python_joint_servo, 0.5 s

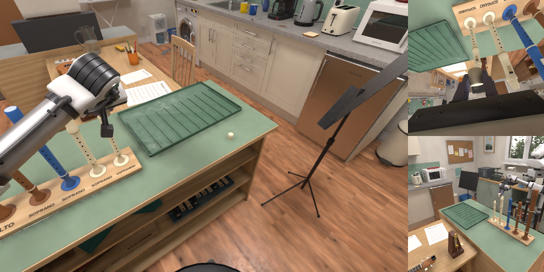R joints -92 93 69 120 -64 -88 -64, 696 307 315, 55 43 -72, -62 79 0, 28. Torso joints 669. Base. Camera 252 4 646, 72 3 -69, 5 -100 0
arm.servo_j([-1.598, 1.632, 1.197, 2.092, -1.113, -1.539, -1.110])
arm.gripper.move(0.028)
torso.move(0.669)
base.move(0.000, 0.000, 0.000)

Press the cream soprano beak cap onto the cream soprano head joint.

arm.servo_j([-1.668, 1.692, 1.074, 1.862, -1.248, -1.507, -0.836])
arm.gripper.move(0.000)
